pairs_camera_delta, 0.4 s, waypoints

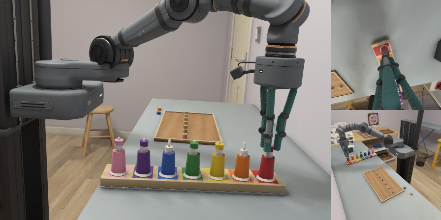R 240 79 716, -4 98 21, 45 21 -87, 18. Base. Camera 335, 5 -97 -22

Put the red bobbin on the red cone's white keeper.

position x=+0 y=+0 z=+0 grip=+11 | base forward=+0 left=+0 turn_left=+0.0
